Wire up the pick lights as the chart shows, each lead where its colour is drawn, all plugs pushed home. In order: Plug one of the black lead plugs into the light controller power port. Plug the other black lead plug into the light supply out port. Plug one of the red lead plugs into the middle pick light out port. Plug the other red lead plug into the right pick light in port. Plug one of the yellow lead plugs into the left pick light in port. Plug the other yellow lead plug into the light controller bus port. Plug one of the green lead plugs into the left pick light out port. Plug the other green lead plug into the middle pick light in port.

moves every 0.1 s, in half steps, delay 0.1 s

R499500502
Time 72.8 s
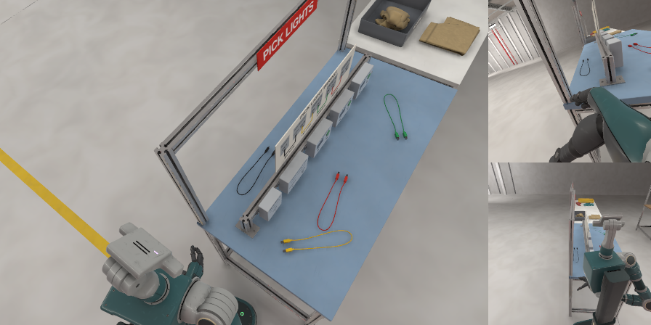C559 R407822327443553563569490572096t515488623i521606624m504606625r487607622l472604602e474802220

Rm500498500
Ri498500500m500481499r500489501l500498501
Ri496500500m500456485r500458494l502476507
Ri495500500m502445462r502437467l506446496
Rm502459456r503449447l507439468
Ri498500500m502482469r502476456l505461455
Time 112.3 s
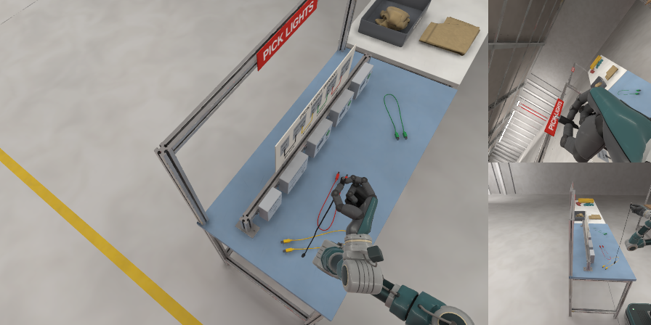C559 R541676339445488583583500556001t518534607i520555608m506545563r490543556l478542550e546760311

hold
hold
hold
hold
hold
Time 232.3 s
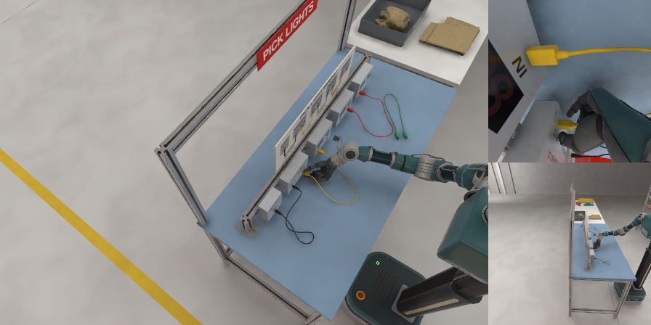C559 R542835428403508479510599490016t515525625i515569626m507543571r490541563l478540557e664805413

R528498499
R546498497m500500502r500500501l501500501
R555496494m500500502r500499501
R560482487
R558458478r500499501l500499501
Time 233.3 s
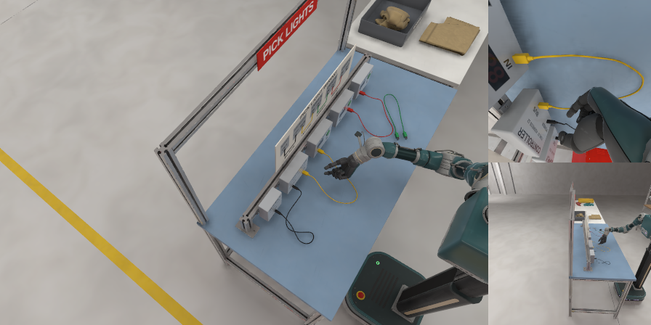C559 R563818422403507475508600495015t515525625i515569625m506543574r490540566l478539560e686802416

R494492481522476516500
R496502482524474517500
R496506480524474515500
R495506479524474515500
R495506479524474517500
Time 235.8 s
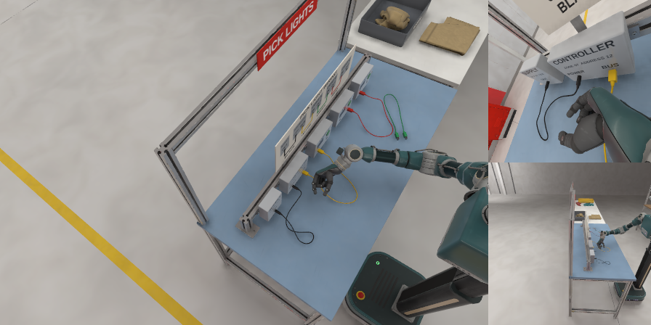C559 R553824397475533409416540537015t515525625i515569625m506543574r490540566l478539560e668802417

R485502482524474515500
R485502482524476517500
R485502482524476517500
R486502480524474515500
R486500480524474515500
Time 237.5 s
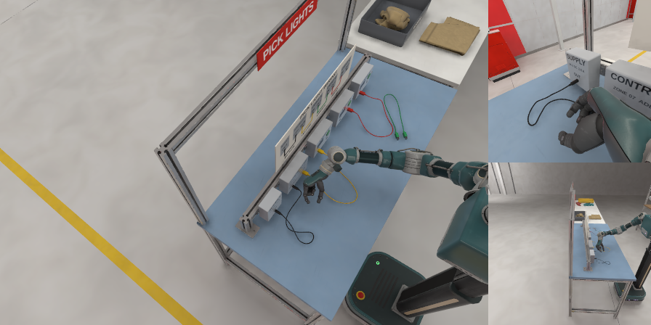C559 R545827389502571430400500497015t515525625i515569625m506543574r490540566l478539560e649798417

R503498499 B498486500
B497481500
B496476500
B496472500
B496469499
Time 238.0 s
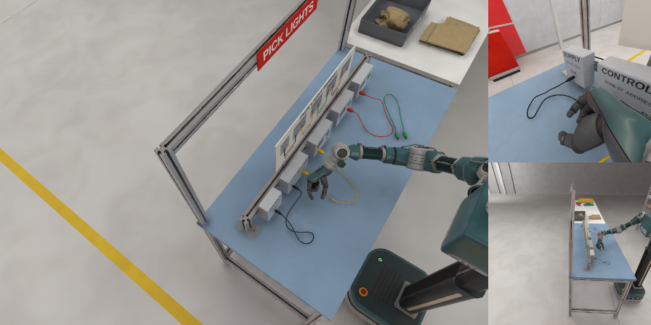C559 R552827396502571429400500497015t515525625i515569625m506543574r490540566l478539560e657798425

B495465499
B494461500
B494457500
B494454500
B493451500
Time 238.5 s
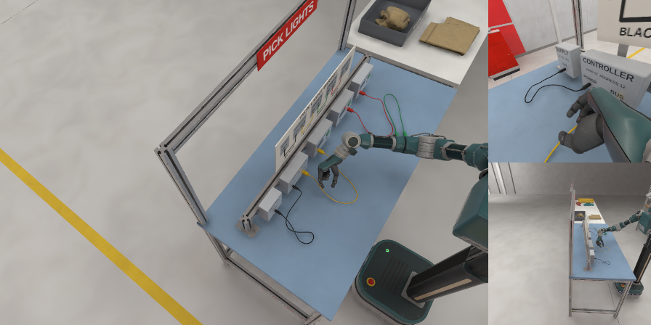C559 R566827411502571429400500497015t515525625i515569625m506543574r490540566l478539560e673798440

B493449500
B492447499
B492445499
B492443500
B492441500
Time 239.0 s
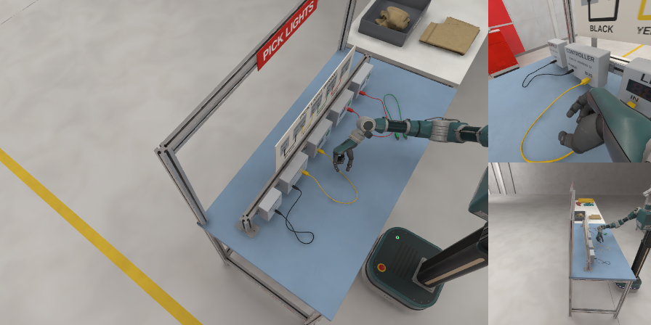C559 R584827430502571429400500498015t515525625i515569625m506543574r490540566l478539560e689798457

B492441500
B491441500
B491441500
B491441499
B492441499
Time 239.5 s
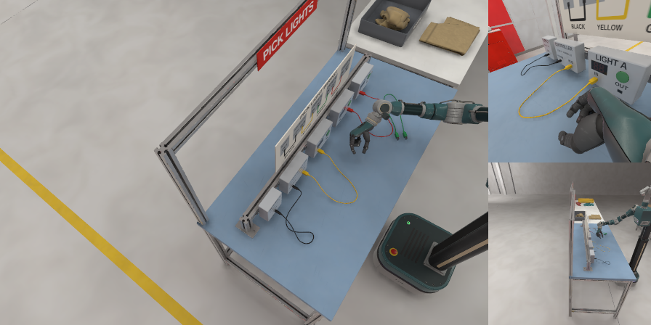C559 R608827455502571429400500497015t515525625i515569625m506543574r490540566l478539560e715798484

B492443499
B492444500
B492446500
B493448500
B493451500
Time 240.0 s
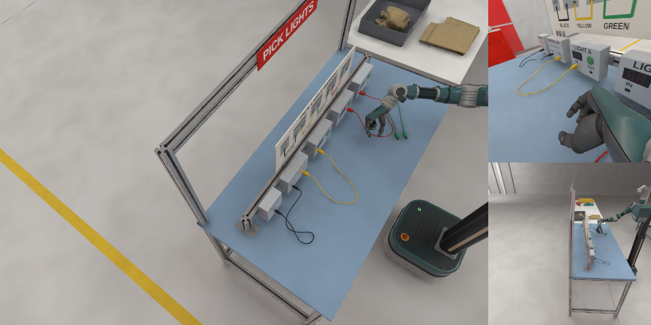C559 R630827477502571429400500498015t515525625i515569625m506543574r490540566l478539560e736798506

B493454500
B494458500
B495461499
B495464499
B495468500
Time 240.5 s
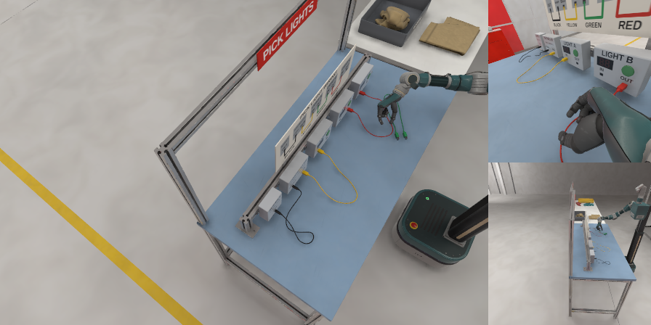C559 R646827494502571429400500498015t515525625i515569625m506543574r490540566l478539560e752798522

B496472500
B497477500
B498481500
B498486500
B498490500
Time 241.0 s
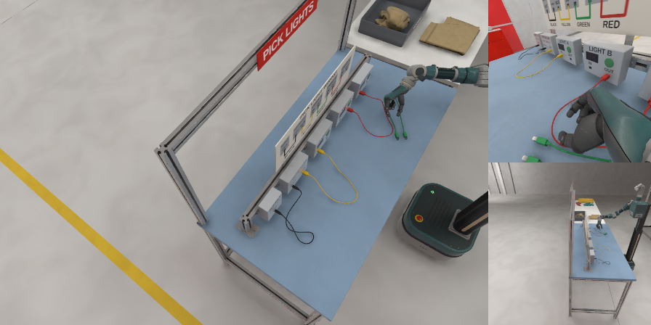C559 R655827504502571429400500498015t515525625i515569625m506543574r490540566l478539560e760798531

hold
hold
hold
hold
hold
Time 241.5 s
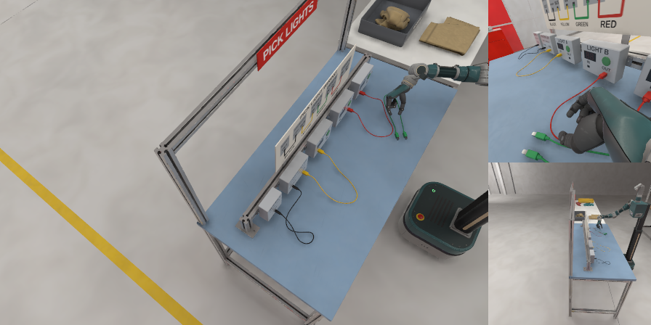C559 R656827505502571429400500498015t515525625i515569625m506543574r490540566l478539560e761798531

hold
hold
hold
R503506486t500501500
R505514472i500499500
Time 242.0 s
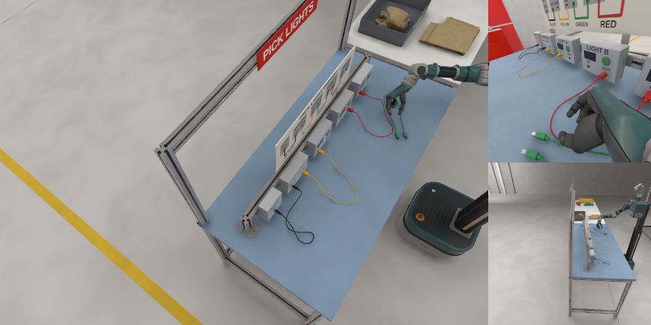C559 R657827504502571429400500498015t515526625i515569625m506543574r490540566l478539560e762798531

R508522458
R509526448
R509530444t500499500
R509532444
R509538450500498500500
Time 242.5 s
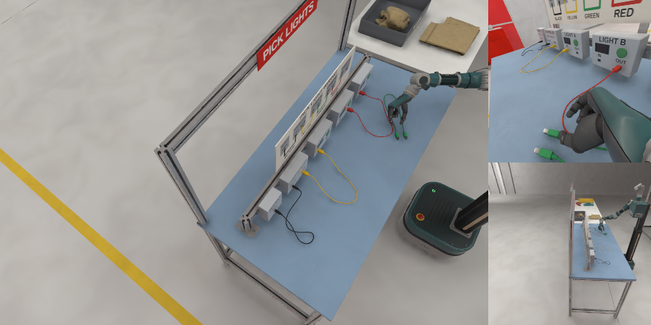C559 R659835492502571429400500498015t515526625i515568625m506543574r490540566l478539560e764803526

R508542458
R505540474
R505534487
R501524496
R501518498
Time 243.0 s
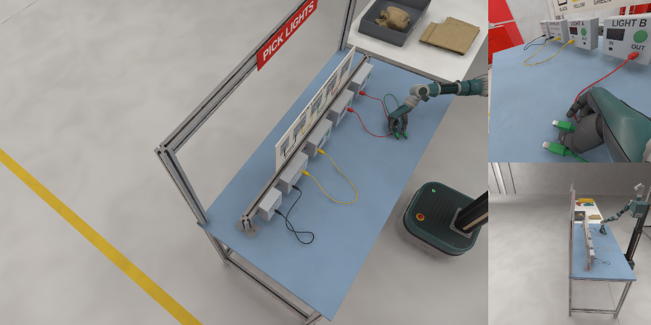C559 R660844486502571429400500497015t515525625i515568625m506543574r490540566l478539560e765806522

R501514498
R501508496
R501508496500500500500
hold
Ri499500500
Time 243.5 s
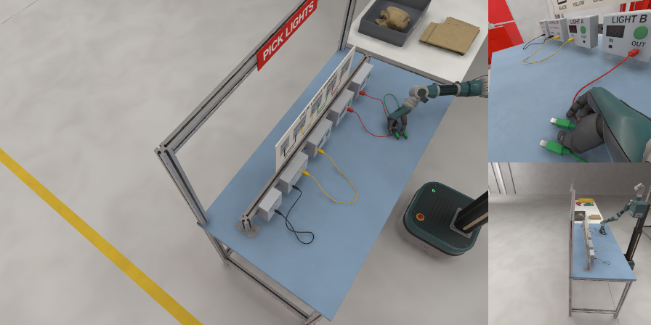C559 R660846486502570429400500497015t516525624i516567625m506543574r490540566l478539560e765806521

Rt498501499
R501506496t497501499
R501504496
R503502497t498503500i499499500
R503502497t499504500i500497500
Ri500496500
Rt499504500
Rt499504500i500496500
Ri500496500
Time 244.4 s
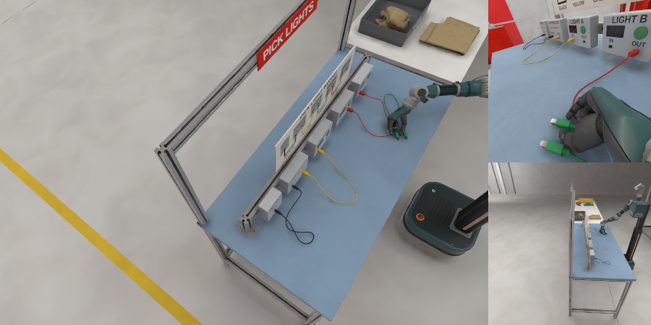C559 R660846486502570429400500497009t516530624i515564625m506543574r490540566l478539560e765807521

Rt499504500i500496500
Rt499504500i500495500
Rt499504500i500495500
Rt499504500i501495500
Rt499503499i500496499
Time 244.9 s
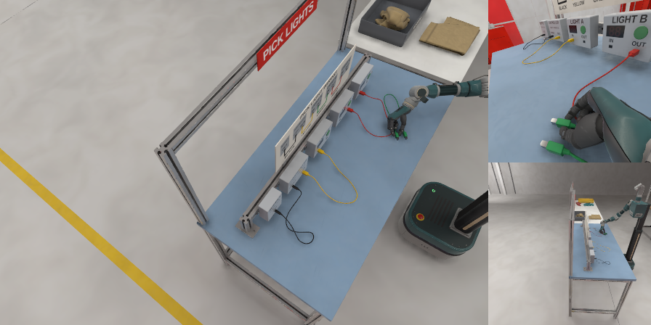C559 R660845486502570429400500497003t516534625i516559626m506543574r490540566l478539560e765807521

Rt500510496i502490496m500500498r500500498l501501498
Rt501517494i503483493m500500497r500500497
Rt501519493i503482493m500500497l501501497
R501500496m500500497r500500497
R501490496t500519493m500500497r500500497l500500498
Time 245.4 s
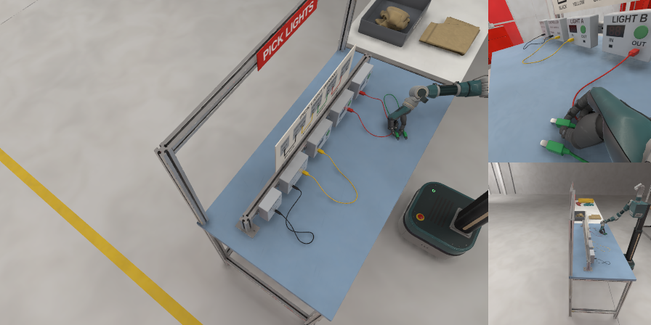C559 R660846486502570429400500497000t517535624i516557625m506543571r490540563l479540557e765807521

R501480498m500500497l500500498
R501460498t501513496i502488495m500500497r500500497l500500498
R501446498t501508498i501492497m500500497l500501498
R498438499497504497500m500500497r500501497l500501498
R497440501492510493500m500500497l500501498
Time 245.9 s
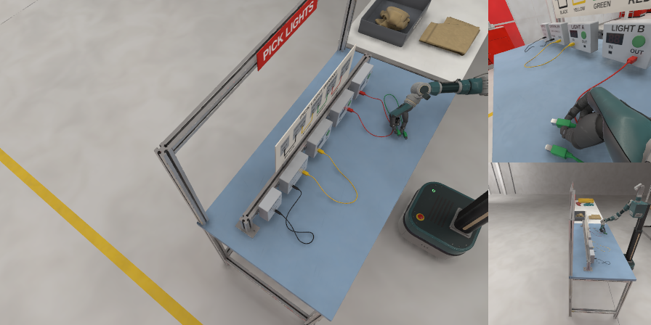C559 R660838486502571429400500497001t516535624i516558625m506544567r490540559l479540554e766805524

R496452505487516487500i501492498m500500497r500501498l500501498
R493466508484522484500
R492478512481524481500
R492488512479526480500m500501499r500501499
R491494514479526480500
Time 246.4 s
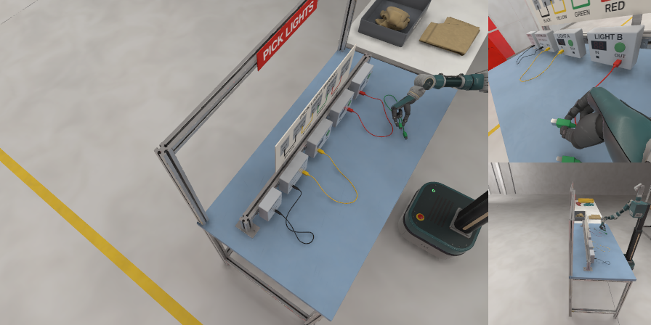C559 R659827488498561421402513512001t516535624i516558626m506544564r490541557l478542551e766803526

R492494512481526481500
R492494512481526481500r499501499
R492494512481528483500
R491494514481528483500
R492494512481528483500
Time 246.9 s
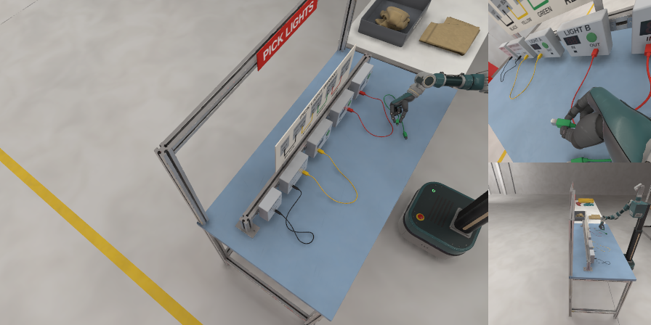C559 R656824492485545412413536533002t516535624i516558626m506545563r490542556l478542551e767804525

R492496512480528485500
R492496510480528485500
R492496510480528485500
R492496510480528485500
R492496510477528486500
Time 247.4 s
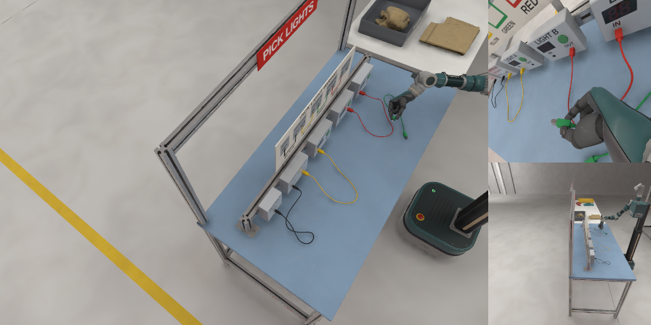C559 R653823496470533410428554544001t516535624i516558626m506545563r490542556l478542551e768806524

R492496510477528486500e504504495
R492498510479528486500
R492496510479528486500t500509498i502490497r500501500
R493496508479528488500
R493496508479528488500
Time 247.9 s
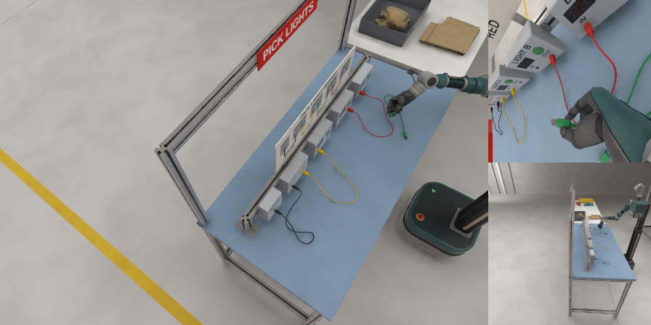C559 R650821500448519416450573547001t515535625i516558626m506545563r490543556l478542551e769808520

R492496510479530488500
R492496510479530488500t501510497i501490497
R491496507478530490500
R491496507478528490500
R492498506476528490500
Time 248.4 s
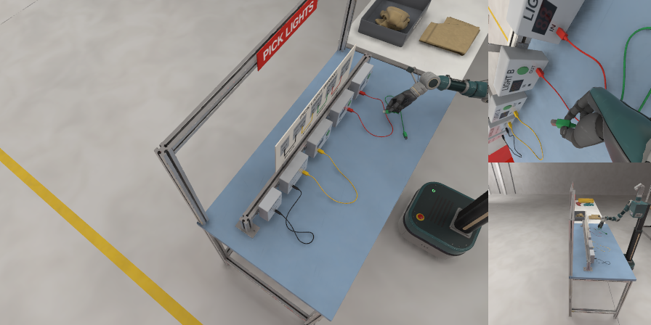C559 R647820504430510429469585542001t515535625i516558626m506545563r490543556l478542551e769811516

R493498508476530490500
R493500508477530492500e496508482
R493498508477530492500e499502497
R491498507477530492500e496502494
R491496507477530492500e494500494
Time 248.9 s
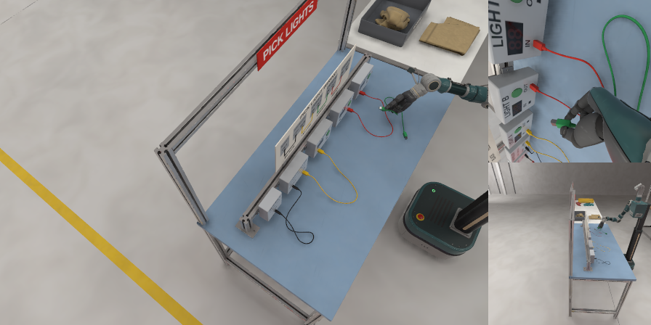C559 R644820508413502451488596526001t515535625i516558626m506545563r490543556l478542551e768813511

R490498505477530494500e493500495
R489496507479530495500
R492498506479528495500
R495498502479528495500
R496500501482522496500
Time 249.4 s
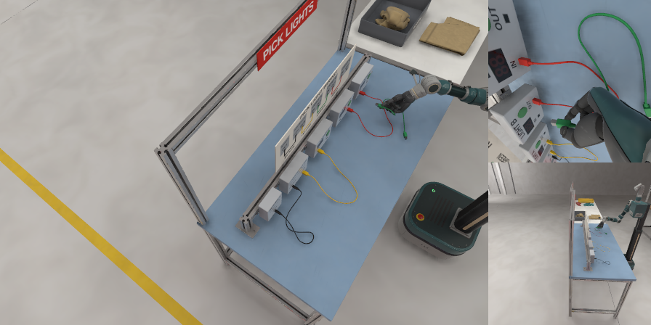C559 R641819511404500473497600509001t515535625i516558626m506545563r490543556l478542551e766814507

R496500499488514498500
R498500499494508498500
hold
hold
hold
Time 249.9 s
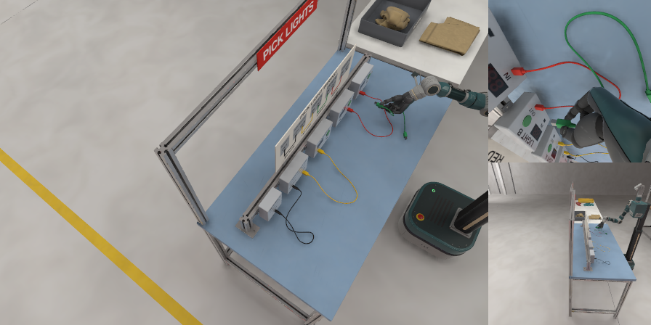C559 R640819512401500485500600500001t515535625i516558626m506545563r490543556l478542551e764815502

hold
hold
R499496496
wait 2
R501500498
hold
B500503500
B500511500
B500522500
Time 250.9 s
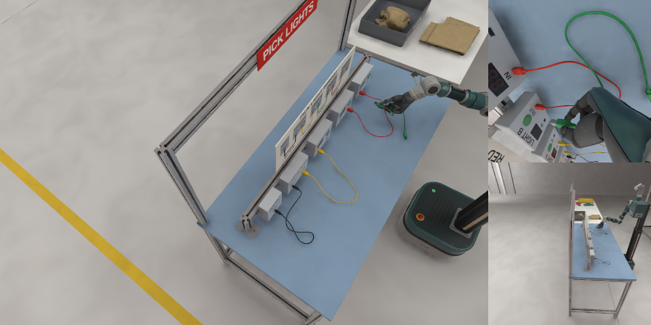C559 R640819512401500485500600500001t515535625i516558626m506545563r490543556l478542551e764815502

B500534501
B500545501
B500554501
B500559501
B500562501
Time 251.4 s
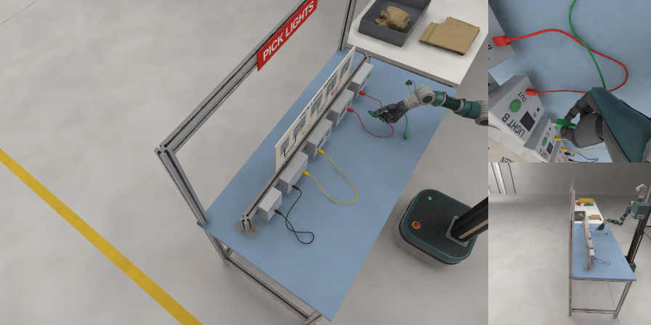C559 R626819493401500485500600500001t515535625i516558626m506545563r490543556l478542551e748815481

B500563501
B500562501
B500559501
B500553501
B500545501
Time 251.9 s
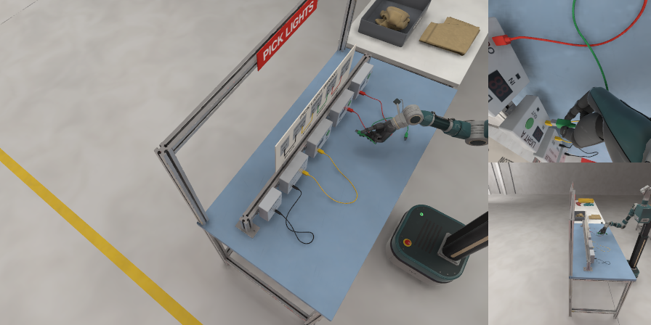C559 R608819468401500485500600500001t515535625i516558626m506545563r490543556l478542551e733815459

B500536501
B500525501
B500513500
hold
hold
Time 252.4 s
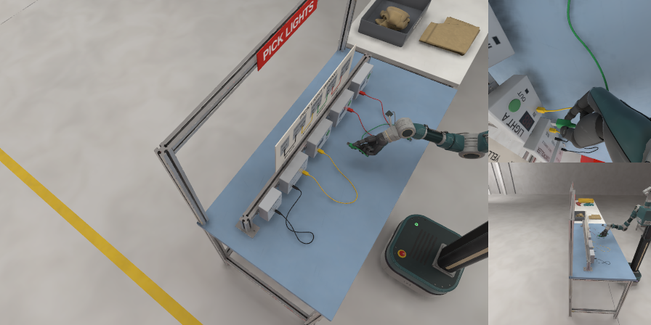C559 R598819453401500484500600500001t515535625i516558626m506545563r490543556l478542551e722815445

hold
hold
hold
R493506502
R486514510498500499500
